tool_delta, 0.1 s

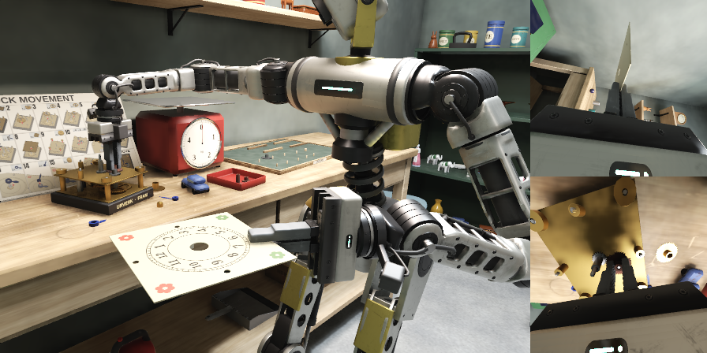R -405 274 1036, 0 100 0, 41 -1 91, 13. L -1 202 431, -97 0 -24, 0 -100 0, 1. Base. Camera 370, 1 27 96, 100 -3 0

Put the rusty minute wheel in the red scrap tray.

R500500493501500500487 L500501500499500500499 B500500500
